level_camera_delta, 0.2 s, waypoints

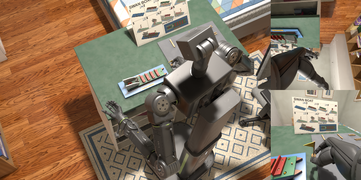R 187 1782 1061, -58 81 6, 9 0 100, 2, tips 13 30 104, 13 50 105, 6 38 53, -9 36 47, -18 35 43. L -211 1628 703, -85 -28 45, -12 -72 -68, 81, tips 13 10 103, 18 -89 104, 3 -90 105, -11 -90 102, -24 -88 86. Base. Camera 1866, -2 90 44, 100 3 0

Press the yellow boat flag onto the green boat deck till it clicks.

R443503481500499500498t501512496i502489496m500500500r500500500l500500500 L500500500t500500500i500500500m500500500l500500500 B500500500
